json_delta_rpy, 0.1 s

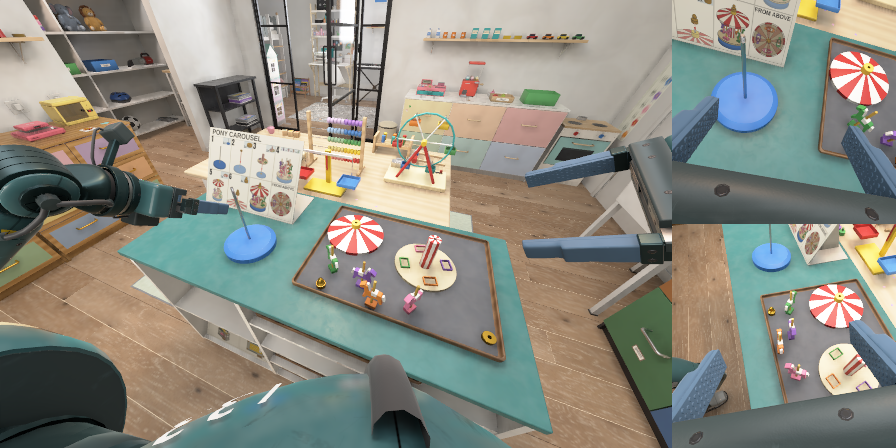R 365 -178 398, 35 73 -58, 94 -29 20, 110. L 416 354 300, 76 -12 -64, -16 -99 0, 110. Base. Camera 113 16 559, 74 14 -66, 19 -98 0

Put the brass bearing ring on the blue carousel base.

{"left": {"position": {"x": 6.2, "y": -3.9, "z": -3.2}, "grip": 0.64}, "base": {"forward": 0.3, "left": 0.0, "turn_left": 0.0}}
